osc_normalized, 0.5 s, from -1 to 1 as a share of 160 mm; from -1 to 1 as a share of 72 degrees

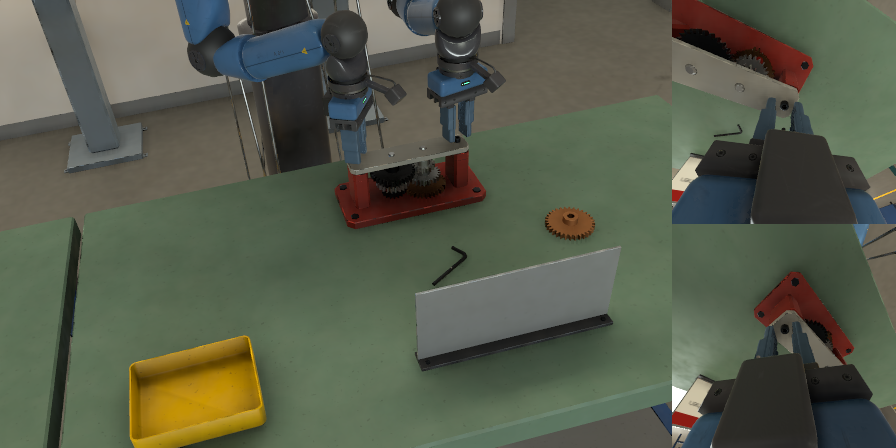R 350 -86 125, 0 0 -100, -66 75 1, 24. L 406 97 125, 0 0 -100, 8 100 0, 24. Base. Camera 1275 -585 807, -70 34 -63, 50 86 -10

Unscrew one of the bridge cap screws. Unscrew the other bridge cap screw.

[0.000, -0.001, -0.055, 0.000, -0.001, 0.004, 0.54, 0.000, 0.004, -0.052, 0.000, 0.000, 0.004, 0.55, 0.000, 0.000, 0.000]
